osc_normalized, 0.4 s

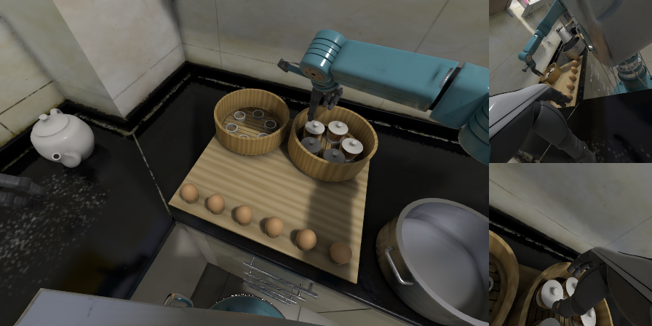R 642 -148 128, 0 0 -100, 76 -65 0, 62, tips 15 8 124, 21 85 126, 4 85 125. L 241 412 211, 1 0 -100, -37 93 0, 96, tips 15 12 123, 21 -106 124, 4 -106 125. Base. Head 6 54. Camera 148 8 534, 58 6 -81, 11 -99 0

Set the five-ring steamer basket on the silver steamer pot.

[0.001, -0.002, 0.000, 0.000, 0.000, 0.000, -0.31, 0.000, 0.000, 0.000, 0.000, 0.000, 0.000, 0.000, 0.000, 0.000, 0.000, 0.000, 0.000, 0.000, 0.000, 0.000, -1.00, 0.000, 0.000, 0.000, 0.000, 0.000, 0.000, 0.000, 0.000, 0.000, 0.001, 0.001, -0.023, 0.000, 0.000]
